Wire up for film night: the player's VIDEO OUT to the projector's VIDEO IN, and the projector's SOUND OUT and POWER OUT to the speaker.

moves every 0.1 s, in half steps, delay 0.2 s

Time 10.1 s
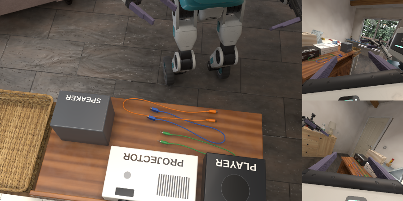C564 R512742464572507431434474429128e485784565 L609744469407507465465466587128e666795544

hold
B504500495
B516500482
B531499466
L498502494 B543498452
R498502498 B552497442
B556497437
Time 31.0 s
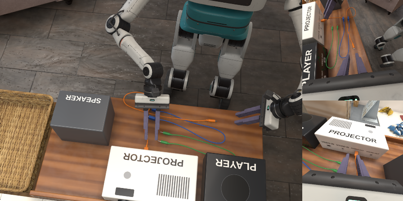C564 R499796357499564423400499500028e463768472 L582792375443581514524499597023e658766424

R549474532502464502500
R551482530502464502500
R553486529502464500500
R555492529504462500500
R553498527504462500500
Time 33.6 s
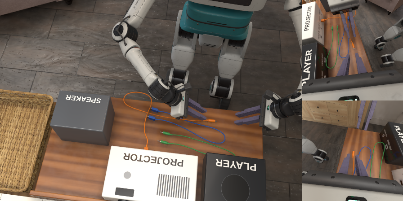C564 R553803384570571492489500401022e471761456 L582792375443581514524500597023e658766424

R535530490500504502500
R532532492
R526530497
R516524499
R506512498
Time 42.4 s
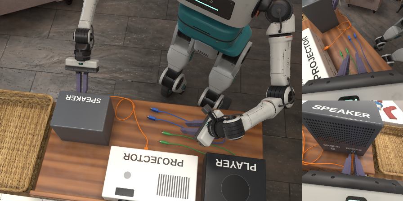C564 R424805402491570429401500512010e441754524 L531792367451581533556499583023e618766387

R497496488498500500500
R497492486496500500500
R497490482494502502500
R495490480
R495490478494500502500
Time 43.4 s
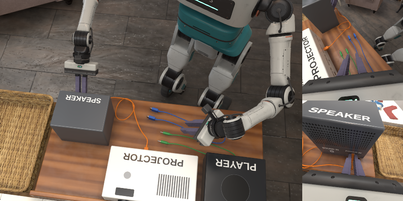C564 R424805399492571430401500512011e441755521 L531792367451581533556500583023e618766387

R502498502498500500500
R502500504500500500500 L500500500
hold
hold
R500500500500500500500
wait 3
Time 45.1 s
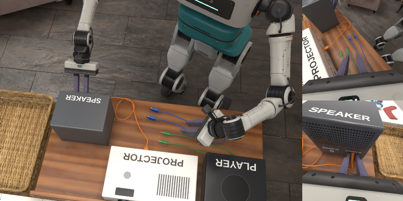C564 R424805400491571430401500513024e441755521 L531792367451581533556499583027e618766387

R537462532502484500500 L464482450500484502500
R553458531506470500500 L464482448500480502500
R565460523506464502500 L472486459500478502500
R573466513506462502500 L481492473500478502500
R578472506506462502500 L491500488500478504500
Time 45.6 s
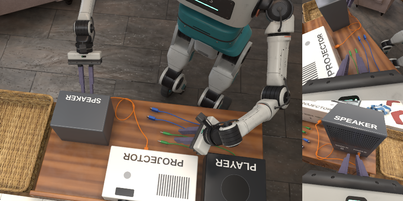C564 R433795407502572431400499497024e439749528 L523788356446580527544499590027e612762384

R580478500506462500500 L496506498500478504500
R584484494508462500500 L500512506500478502500
R585486490508462502500 L501516514500478502500e525534523
R583488490506462502500 L503526516500478504500
R581490490506462500500 L501532518500478504500
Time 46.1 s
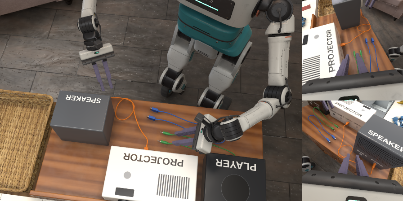C564 R455789408523577440408498462024e438748524 L521789354440579515524500597027e615765386

R576490492506462502500 L495534516500478502500
R570490495506464502500 L489540514502480502500
R556490499506470500500 L488538509502484502500
R540490500504476500500 L488532503500486502500
R520494501502486500500 L490520502
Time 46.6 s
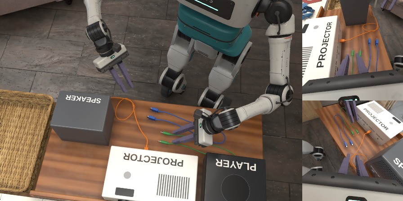C564 R476786406540580456427499432024e439750509 L520799359436577502504500600027e621775394

R506498502 L496508502500498500500
L500500500
R500500500500500500500
hold
hold
hold
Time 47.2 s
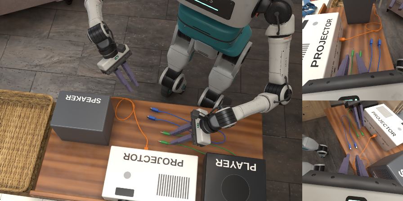C564 R480785406544581461433500426024e440750504 L518802359436577499499500600027e621777397

R500500498 L502500498
hold
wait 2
L486512499
L470526499500502500500
L466534500500504500500
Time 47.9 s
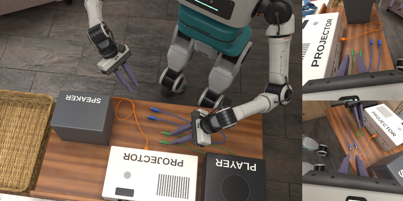C564 R480785406544581461433500426024e440750504 L518803358436577499499500600027e622777396

L470534501
L478528501
L488520499
L496512500
hold
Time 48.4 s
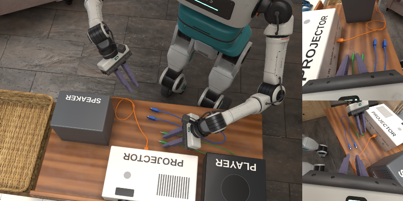C564 R480785406544581461433500426024e440750504 L511811358436577500501500600027e615778397

hold
L500500500500500500473
hold
hold
hold
hold
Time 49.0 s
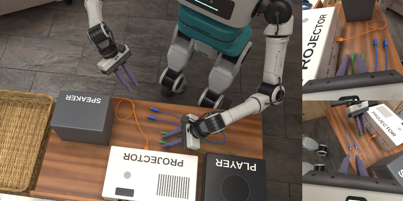C564 R480785406544581461433500426024e440750504 L510812358436577500501500600017e615779398

hold
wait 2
L497482520500498500500
L496464540502494502500e503510512
L494454548502482502500
L486452549504470502500
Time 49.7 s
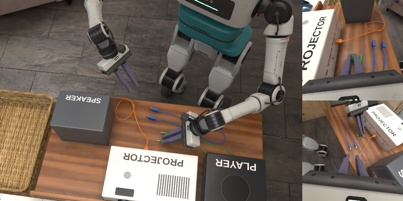C564 R480785406544581461433501426024e440750504 L510809361436577500499500600011e615779398

L480456543504466504500
L476462535506466504500
L471470525506466504500
L467478518504466504500
L463484510504464502500
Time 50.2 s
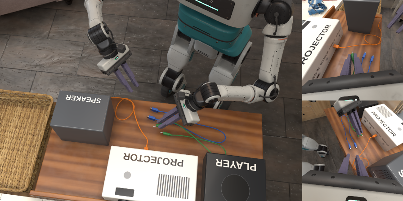C564 R480785406544581461433501426024e440750504 L505797373436575484471496596011e612783403

L462488502504464502500e447502514
L462496496504466504500e456492502
L460500492504466504500e465480484
L459504488504466504500e470458457
L459508484504466504500e471442443
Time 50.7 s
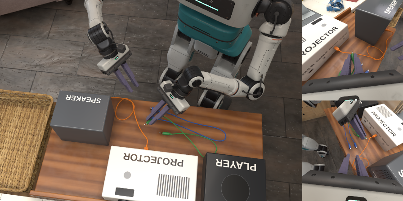C564 R480785406544581461433500426024e440750504 L495794374442574466441491580011e599784407

L461512478506464504500e466438448
L463514474506464506500e458442464
L463516474506466506500e453448480
L467516472506466504500e448456492
R500500500 L469516473506466504500e446462501
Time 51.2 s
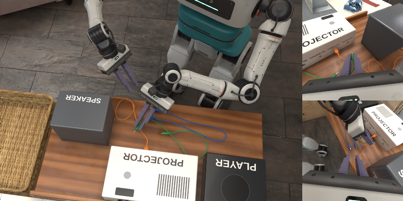C564 R480785406544581461433500426024e440750504 L483798368454573450418486555011e588770395

L473518473504466504500e445468509
L477518475504466504500e447470516
L483516477504468504500e449474520
L487514479504474502500e459478518
L491512484502482502500e471484515
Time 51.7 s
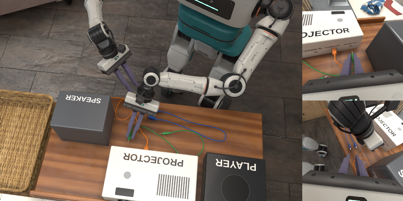C564 R480785406544581461433500426024e440750504 L476802360470574440405480524011e573759396

L496506490500490502500e486492507
hold
hold
hold
hold
L500502496
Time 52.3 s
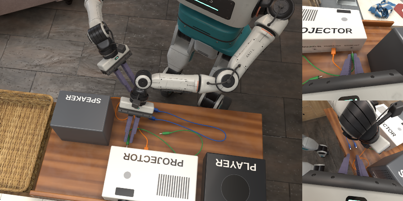C564 R480785406544581461433500426024e440750504 L475804357476574438403479512011e566755399

L500502492502500500500e500488492
L498500490e496484492
L499500488e498486494
L498500490e498488494
L499500488e498488494
L499500488e498488494
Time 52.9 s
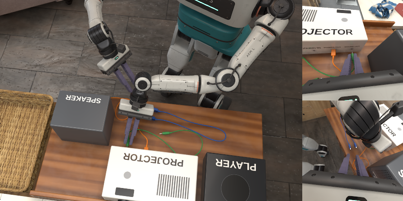C564 R480785406544581461433500426024e440750504 L474805355476575438403479512011e566753397

L498500490e498486494
L498500490e498488496
L499498488e498488496
L499498488e498488496
L499496486496500500500e498488496
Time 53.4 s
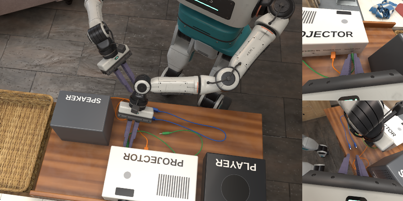C564 R480785406544581461433500426024e440750504 L474805352476575439403479512011e565749396

L499494482e498488496
L499492482494500502500e498490496
L499492480e500486494
L499492476e498484494
Le498494498
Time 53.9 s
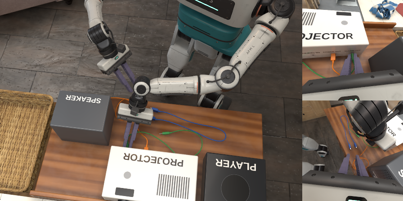C564 R480785406544581461433500426024e440750504 L474805351476575439403479512011e565746395

hold
hold
hold
L501498486496498500500
L500500490498498500500e496492500
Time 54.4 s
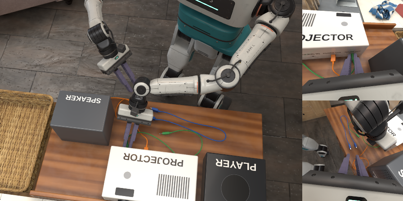C564 R480785406544581461433500426024e440750504 L474804350476575438403479513011e565745395

Le500488496
L501498486496500502500
L501498482
L501496478
L501496476496498500500
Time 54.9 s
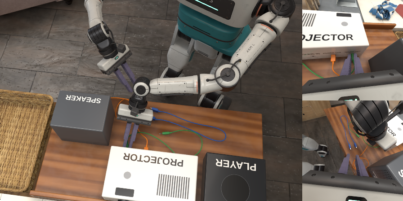C564 R480785406544581461433500426024e440750504 L474804349476575438403479513011e564743394

L499496472
hold
L501496474
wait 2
L501498488498500502500
L500500502500500500500
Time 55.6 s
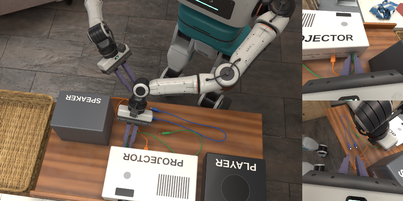C564 R480785406544581461433500426024e440750504 L473804349476576439403480512011e564743395

L500500504
L500500504500500500500
hold
hold
L500500504500500500512
hold
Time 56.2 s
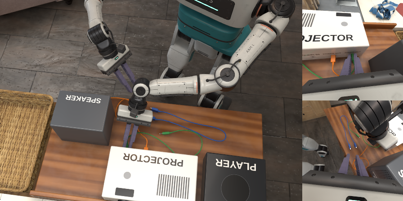C564 R480785406544581461433501426024e440750504 L473804349476576439403479512011e564743394

hold
hold
hold
hold
R496500492500498502500 L508492506
R491502480502494502500 L519476519
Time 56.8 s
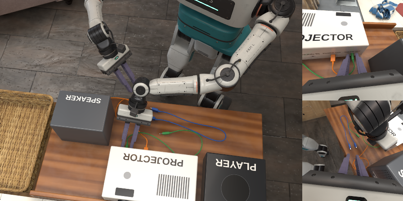C564 R480785406544581461433500426024e440750504 L473804350476576439403479513023e564743394

R490502467502490502500 L535460526498500496500e531476469
R490502459502486504500 L555450529496498492500e536472466
R496502458502482506500 L573452525492498490500
R506502460504480508500 L585462516492498490500
R514506467504480508500 L592472504492498490520
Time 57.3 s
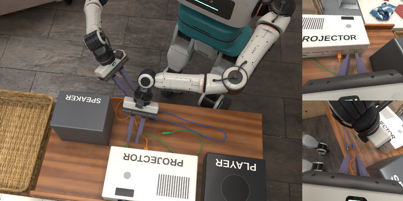C564 R478785399545582465439500421024e441749495 L481796355478575438402482513023e570740388

R521512473504480506500 L594482494491498488500
R529526479502478506500 L593488490491498488500
R535542484502478508500 L591490488491498488500e553468474
R535548488504482506500 L577492490493496488500e541462480
R526544491502488504500 L556492495494496492500e525474489
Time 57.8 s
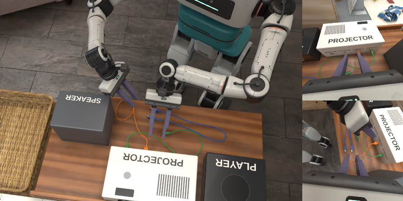C564 R483789391546586478457500410024e448747479 L506789356485571431401492513043e587737379

R516538493500492504500 L534494500496498494500e516478493
R510528494500494502500 L522496501e506476496
R506516498 L512496501e502484498
R504506500 L504498498500500498500e498492500
hold
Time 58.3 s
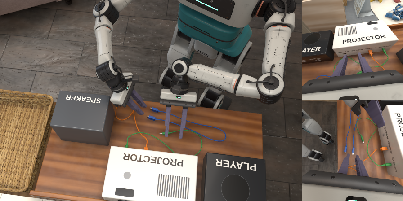C564 R490800388545588485468500405024e453750473 L520787355491568428401499512043e594728376

L500500500
hold
R504508496
R512522491
R519536489502500502500
